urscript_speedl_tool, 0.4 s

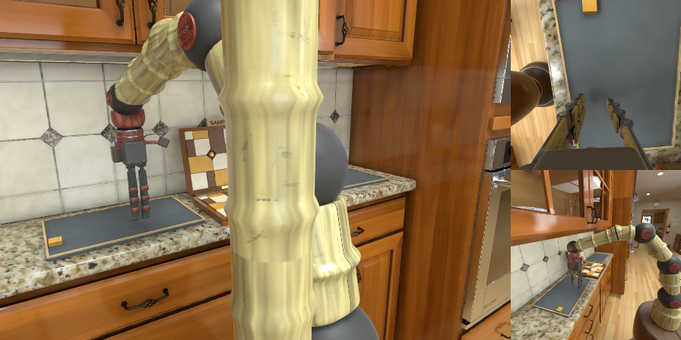R -307 293 821, 0 100 1, -51 0 86, 44. Base. Camera 351, 0 23 97, 100 2 0

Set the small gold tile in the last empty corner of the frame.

speedl(in_tool([0.233, -0.015, 0.002, 0.00, 0.01, 0.00]), a=5)
rq_move(182)
set_base([0.000, 0.000, 0.000])
